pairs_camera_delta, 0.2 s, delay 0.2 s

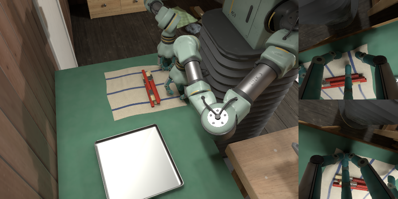R 78 -142 1091, 0 69 73, 6 73 -69, 10, tips 0 -22 143, 5 -7 146, -5 -7 146. L 120 -31 982, -3 61 79, 46 71 -54, 38, tips 0 28 147, 23 -14 146, -22 -13 147. Base. Camera 753, 0 -65 -76

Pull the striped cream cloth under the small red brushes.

R: position x=+0 y=+0 z=+0 grip=+22 thumb thumb_x=+0 thumb_y=+9 thumb_z=-4 index index_x=-31 index_y=-8 index_z=-23 middle middle_x=+30 middle_y=-8 middle_z=-22 | L: position x=+7 y=-7 z=-28 grip=+11 thumb thumb_x=+0 thumb_y=+4 thumb_z=+0 index index_x=+5 index_y=-3 index_z=+0 middle middle_x=-6 middle_y=-4 middle_z=+0 | base forward=+0 left=+0 turn_left=+0.0
